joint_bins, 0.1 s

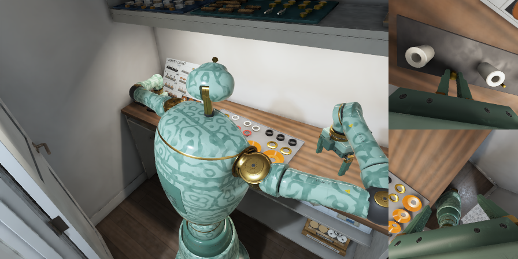R joints 127 74 -98 124 -118 129 -152, 370 -336 1087, -2 0 -100, -39 -92 1, 110. L joints 99 104 -108 68 124 -89 18, 234 738 887, 0 -2 -100, 49 -87 2, 17. Torso joints 300. Base. Camera -338 -549 1772, 42 66 -63, 79 -60 -10

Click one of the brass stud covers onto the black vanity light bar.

128 128 128 128 128 128 128 255 128 126 125 126 129 132 125 23 128 128 128 128
